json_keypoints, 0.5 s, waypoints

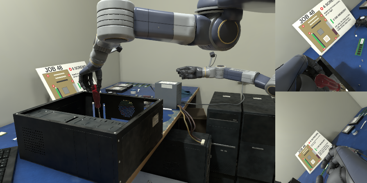R 595 -28 226, -12 99 -5, 99 12 1, 8, tips 18 31 106, 18 63 108, 7 44 74, -10 40 66, -21 39 60. L 521 473 200, 8 -10 -99, -91 -42 -3, 23, tips 16 -29 124, 21 -68 125, 4 -66 125, -13 -62 121, -28 -65 109. Base. Camera -417 693 411, 88 -40 -24, -42 -91 -2
{"right": {"points": [609.1, -147.1, 231.5, 581.2, -29.7, 225.8, 609.0, -26.5, 226.0], "thumb": [17.7, 30.6, 106.0], "index": [18.0, 63.4, 108.1], "middle": [6.7, 43.7, 73.7], "ring": [-9.7, 40.2, 65.9], "little": [-21.2, 39.3, 59.6]}, "left": {"points": [511.6, 485.0, 318.9, 501.8, 464.4, 199.1, 540.7, 482.3, 200.5], "thumb": [15.7, -29.1, 124.1], "index": [20.9, -68.2, 124.9], "middle": [4.2, -65.6, 125.3], "ring": [-12.9, -62.2, 121.4], "little": [-27.9, -65.0, 108.9]}, "base": [0.0, 0.0, 0.000]}

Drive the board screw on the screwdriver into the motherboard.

{"right": {"points": [609.2, -147.2, 232.0, 581.4, -29.8, 226.3, 609.1, -26.5, 226.6], "thumb": [17.8, 30.0, 106.0], "index": [17.9, 63.4, 108.0], "middle": [6.7, 43.7, 73.9], "ring": [-9.7, 40.4, 65.8], "little": [-21.1, 39.5, 60.0]}, "left": {"points": [512.8, 483.2, 319.3, 519.4, 457.7, 201.4, 525.9, 484.4, 199.2], "thumb": [20.5, -66.2, 107.0], "index": [20.0, -42.1, 114.5], "middle": [5.0, -53.0, 120.3], "ring": [-12.9, -62.6, 121.4], "little": [-27.8, -65.6, 108.9]}, "base": [-0.2, -0.1, 0.000]}
